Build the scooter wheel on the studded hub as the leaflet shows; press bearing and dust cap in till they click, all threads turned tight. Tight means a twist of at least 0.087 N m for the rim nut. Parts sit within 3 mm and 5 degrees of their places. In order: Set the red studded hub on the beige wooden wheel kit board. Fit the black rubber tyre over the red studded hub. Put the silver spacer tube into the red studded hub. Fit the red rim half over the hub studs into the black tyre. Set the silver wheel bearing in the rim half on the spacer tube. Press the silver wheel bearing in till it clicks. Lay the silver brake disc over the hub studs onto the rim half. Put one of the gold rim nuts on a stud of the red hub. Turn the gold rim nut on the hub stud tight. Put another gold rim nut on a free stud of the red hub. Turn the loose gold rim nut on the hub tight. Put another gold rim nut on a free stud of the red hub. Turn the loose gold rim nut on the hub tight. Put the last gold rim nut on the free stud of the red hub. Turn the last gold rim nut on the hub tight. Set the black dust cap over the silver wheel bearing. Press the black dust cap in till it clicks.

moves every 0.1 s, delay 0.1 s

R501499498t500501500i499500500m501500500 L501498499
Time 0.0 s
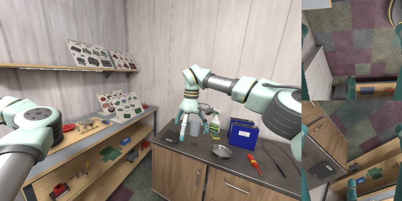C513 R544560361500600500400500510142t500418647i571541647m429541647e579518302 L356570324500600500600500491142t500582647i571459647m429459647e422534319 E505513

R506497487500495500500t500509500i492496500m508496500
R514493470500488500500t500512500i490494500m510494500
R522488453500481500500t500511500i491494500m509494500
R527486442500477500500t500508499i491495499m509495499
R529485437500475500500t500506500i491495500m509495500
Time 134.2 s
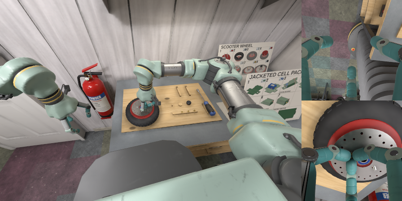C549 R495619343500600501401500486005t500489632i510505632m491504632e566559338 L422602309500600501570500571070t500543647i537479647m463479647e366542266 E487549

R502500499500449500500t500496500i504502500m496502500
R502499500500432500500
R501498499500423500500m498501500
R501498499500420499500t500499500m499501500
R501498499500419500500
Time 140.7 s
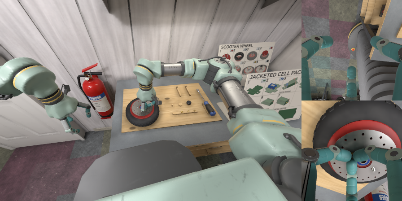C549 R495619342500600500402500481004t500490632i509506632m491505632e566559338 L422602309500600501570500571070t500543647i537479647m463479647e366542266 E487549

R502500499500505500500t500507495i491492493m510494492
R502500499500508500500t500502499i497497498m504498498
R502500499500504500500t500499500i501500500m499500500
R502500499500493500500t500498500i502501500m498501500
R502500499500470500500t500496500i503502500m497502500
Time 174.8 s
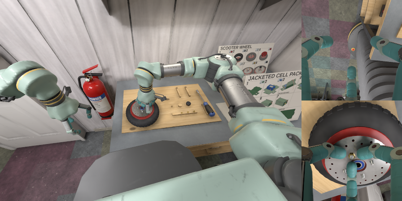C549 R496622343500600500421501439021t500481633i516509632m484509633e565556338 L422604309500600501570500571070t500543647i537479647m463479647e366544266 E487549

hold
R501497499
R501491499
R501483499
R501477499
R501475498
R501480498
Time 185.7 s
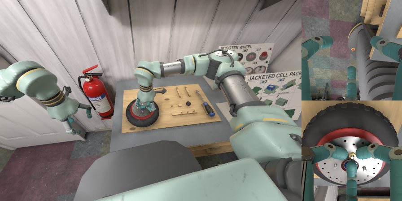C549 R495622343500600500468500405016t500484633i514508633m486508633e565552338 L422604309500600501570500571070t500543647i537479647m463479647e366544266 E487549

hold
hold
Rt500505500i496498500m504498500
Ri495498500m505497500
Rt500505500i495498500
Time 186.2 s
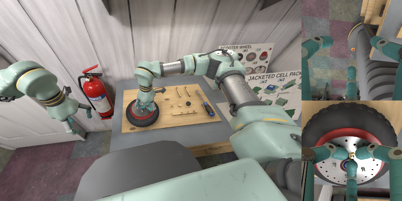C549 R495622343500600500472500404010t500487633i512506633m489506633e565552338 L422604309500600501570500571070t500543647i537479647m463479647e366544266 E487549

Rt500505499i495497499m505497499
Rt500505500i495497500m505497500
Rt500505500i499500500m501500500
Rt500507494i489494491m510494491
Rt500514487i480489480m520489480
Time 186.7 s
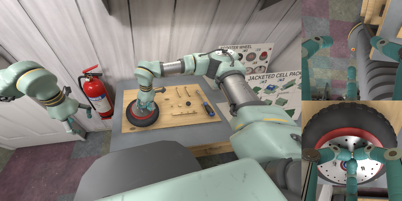C549 R495622343500600500472500404004t500491634i510506635m491505634e565551338 L422604309500600501570500571070t500543647i537479647m463479647e366544266 E487549

Rt500519481i474484470m526485470
Ri474485471m526485471
hold
hold
Rm526486471
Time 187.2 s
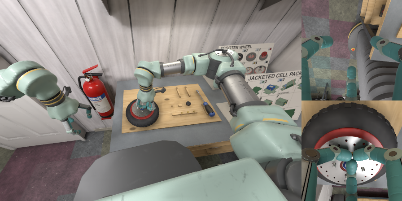C549 R495622343500600500472500404004t500491633i509506634m491505633e565552338 L422604309500600501570500571070t500543647i537479647m463479647e366544266 E487549

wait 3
R501499499500503500500
R501499499500515500500
R501499499500529500500
R501499499500541500500
R501499499500548500500
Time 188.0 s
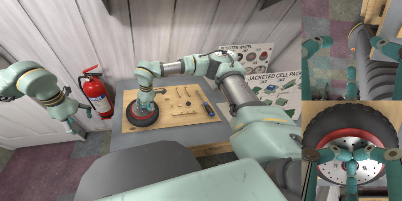C549 R496622343500600500458500409004t500491633i509506634m491505633e565552338 L422604309500600501570500571070t500543647i537479647m463479647e366544266 E487549

R501499499500550500500
R501499499500549500500
R501499499500537500500
hold
hold
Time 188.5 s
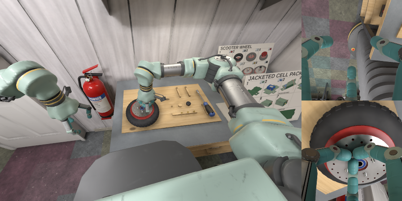C549 R496622343500600499415500447005t500491634i512504634m492507634e566557338 L422604309500600501570500571070t500543647i537479647m463479647e366544266 E487549

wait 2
Ri471488470m523482471
Rt500516486i477490479m519486479
R501500499501503500500t500506496i491496494m507494494
R500500499501505500500t500499500i501500500m499500500
R501500499501503500500t500498500i502501500m498501500
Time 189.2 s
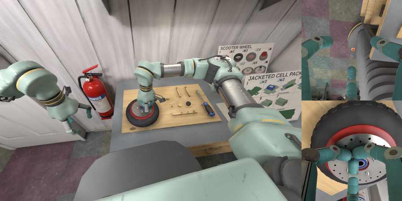C549 R496622343500600499412500452005t500491634i512503634m493508634e565558338 L422604309500600501570500571070t500543647i537479647m463479647e366544266 E487549

R501501499500497501500t500496500i503502500m497502500
R501500499500483501500t500495500i504503500m495503500
R501499499500471500500t500495500i502503500m495502500
R501498499500462500500t500497499i500503499m496500499
R501498499500459500500
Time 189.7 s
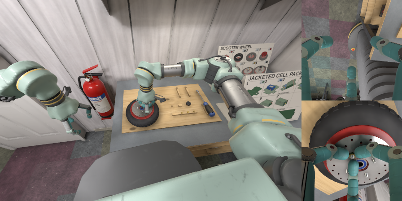C549 R495622343500600500420500440016t500485634i515506634m488510633e565556338 L422604309500600500570500571070t500543647i537479647m463479647e366544266 E487549

R501499499500468500500m499499499
Rm500499500
Rm500499500
hold
hold
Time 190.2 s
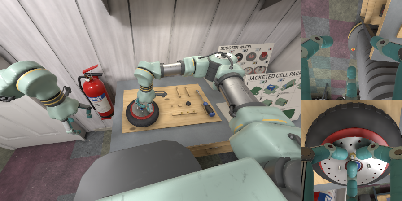C549 R495622343500600500444500417016t500484633i514508633m486508632e565554338 L422604309500600501570500571070t500543647i537479647m463479647e366544266 E487549

hold
Rt500504500i496498500m503498500
Rt500505500i495498500m504497500
Rt500505500i495498500m504497500
Rt500505500i495497500m504497500
Rt500504500i499500500m504498500
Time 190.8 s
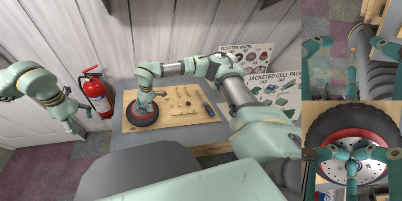C549 R495622343500600500444500417007t500489633i510506633m490506633e565554338 L422604309500600501570500571070t500543647i537479647m463479647e366544266 E487549

Rt500505500i500500499m502499500
Rt500503497i494497495m505497496
hold
Rt500503496i493496495m505496495
Ri492496495m506497495
Rt500505496m507497495
Ri491496495m508496494
Rt500506496i490495494
Rt500506495m509495493
R501499499500502500500t500507495i489494493
R501499499500513500500i488494492m510495491
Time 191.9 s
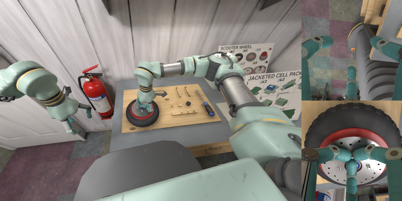C549 R495622343500600500444500417005t500490633i510505633m491505633e565554338 L422604309500600501570500571070t500543647i537479647m463479647e366544266 E487549

R501499499500526500500t500508494m511494491
R501499499500536500500i487494491m512494490
R501499499500542500500t500509493i486493490m512493490
R501499499500544500500t500510493i485494490m513492489
R501500499500543500500t500510492i484494489m513491488
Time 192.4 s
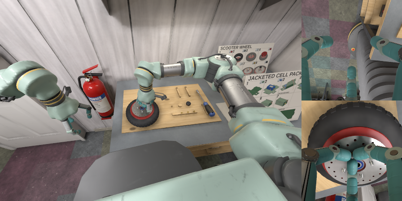C549 R495622343500600500419500442006t500490633i511504633m492506633e565557338 L422604309500600501570500571070t500543647i537479647m463479647e366544266 E487549

R501500499500532500500t500511491i483495488m513489487
Ri482495487
R500499499501509500500t500512491i481495487m513487486
Ri480495486m514486485
Rt500513490
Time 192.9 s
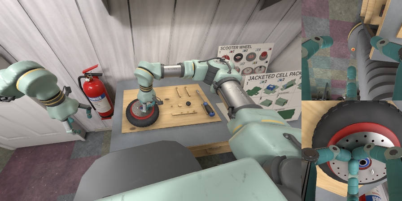C549 R496622343500600500404500472005t500490633i511503633m493508633e566560338 L422604309500600501570500571070t500543647i537479647m463479647e366544266 E487549

Ri479495485m515485484
Rt500514489i478495484m515485483
Rt500511492i483496488m513489488
Rt500504497i494499496m504495496
Rt500499500i501500500m499500500
Rt500498500i502501500m498501500
Rt500496500i503502500m496502500
Rt500495500i504503500m495503500
Rt500493500i505504500m491504501
Rt500495500i503504500m491503501
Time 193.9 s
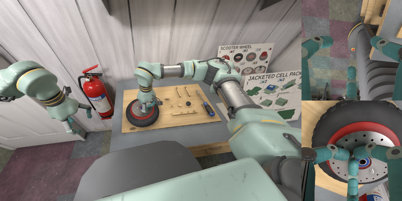C549 R495622343500600500404500473011t500486633i514505633m491508632e565560338 L422604309500600501570500571070t500543647i537479647m463479647e366544266 E487549

Rm492502501
Ri500502500m494500501
Rm495500501
hold
hold
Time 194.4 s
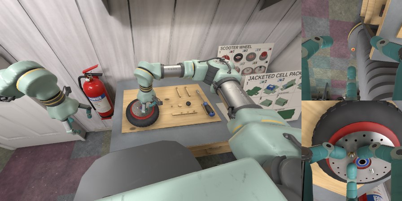C549 R495622343500600500404500473022t500481633i516509633m482510632e566560338 L422604309500600501570500571070t500543647i537479647m463479647e366544266 E487549

R501499500500494500500t500503500i498499500m501499501
R501499500500486500500m503499501
R501499499500467500500m503499501
R501499499499449500500t500501499i497499498m501500499
R501499499500434500500t500504498i493497496m505498497
R501498499500430500500t500499500i500501500m502499500
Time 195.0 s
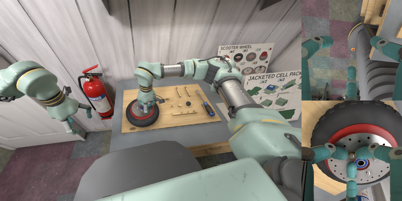C549 R495622343500600500418500443016t500484632i513508632m485509632e565556338 L422604309500600500570500571070t500543647i537479647m463479647e366544266 E487549

R501498499500445500500t500499501i502501501
R501498499
hold
hold
hold
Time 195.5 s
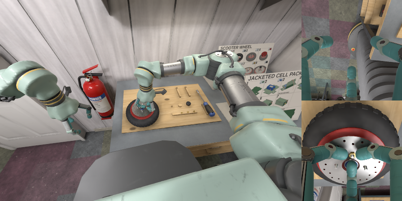C549 R495622343500600500461500408015t500484633i514508632m486508632e565553338 L422604309500600501570500571070t500543647i537479647m463479647e366544266 E487549

hold
Rt500504500i497498500m503498500
Rt500505500i496498500m504498500
Rt500505500i496498500m504498500
Rt500505500i496498500m504498500
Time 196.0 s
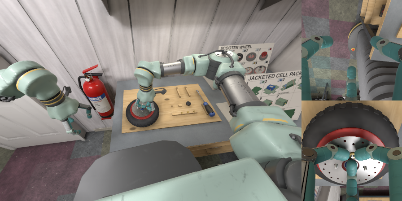C549 R495622343500600500462500407008t500489633i511506632m490506632e565553338 L422604309500600501570500571070t500543647i537479647m463479647e366544266 E487549

Rt500505500i496498500m504498500
Rt500505500i500499500m504498500
Rt500501499i499499499m501499499
Rt500509492i487492489m512493489
Rt500517484i477487477m521487477
hold
Rt500518484i476487476m523486476
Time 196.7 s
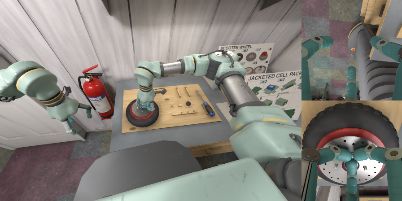C549 R495622343500600500462500408004t500491633i510506633m492505633e565553338 L422604309500600500570500571070t500543647i537479647m463479647e366544266 E487549

Rt500520481i474485472m525485472
Rt500522479i472484469m527484468
Rt500523478i471484467m528484466
R501499499500501500500
R501499499500512500500
R501499498500524500500
R501499498500534500500
R501499498500540500500
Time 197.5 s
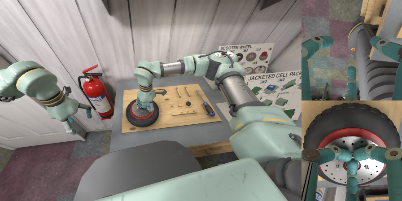C549 R495622343500600500447500415004t500492633i510506633m492506633e565554338 L422604309500600500570500571070t500543647i537479647m463479647e366544266 E487549

R501499498500542500500e499508500
R501499499500541501500
R501499498500531500500
R501500498500520500500
hold
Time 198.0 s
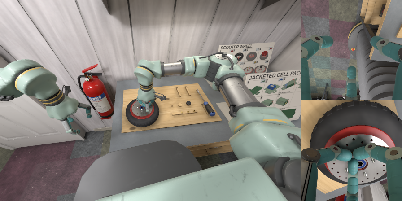C549 R496621343500600500416500445005t500491634i512505634m493507633e566555338 L422603309500600500570500571070t500543647i537479647m463479647e366543266 E487549

Rt500523476i469486466m526481465
hold
hold
Rt500519483i474488476m522484475
Rt500507495i489496493m509493493
Rt500499500i500500501m499500500
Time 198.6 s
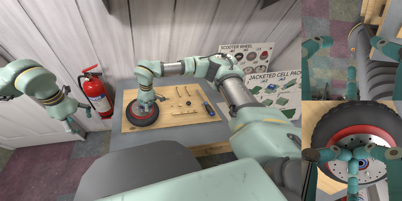C549 R495621343500600500413500450005t500491634i512504634m493507633e565555338 L422603309500600501570500571070t500543647i537479647m463479647e366543266 E487549

Rt500498500i502501500m498501500
R501500499t500496500i503502500m497502500
Rt500495500i505503500m496503500
Rt500491499i506504499m493503499
Rt500494498i503503499m494501499
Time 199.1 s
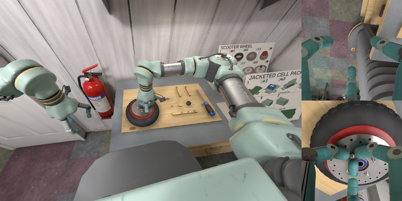C549 R496621343500600500413500450016t500485634i516507633m488510633e565556338 L422603309500600500570500571070t500543647i537479647m463479647e366543266 E487549

Ri500502500
Ri499501500
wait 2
R501498499
R501491499
R501483499
R501477499
